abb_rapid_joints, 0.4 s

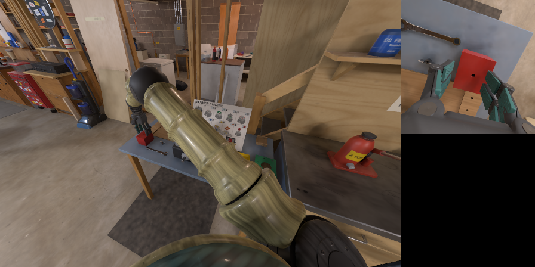R joints 114 -10 -4 54 8 -60 58, 988 -110 101, 1 -2 -100, 81 58 0, 67. Torso joints 600. Base. Head -32 38. Camera 123 -46 681, 67 -42 -62, -53 -85 0
MoveAbsJ [113.8,-10.0,-4.1,54.0,7.7,-59.6,58.2], vmax, fine, tool0;
g_MoveTo 66.9;
Set_torso [599.8];
Set_base [0.0,0.0,0.0];
Set_head [-32.1,38.0];

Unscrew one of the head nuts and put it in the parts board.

MoveAbsJ [126.6,-8.1,-3.1,72.4,8.1,-54.2,54.5], vmax, fine, tool0;
g_MoveTo 23.6;
Set_head [-31.9,37.9];
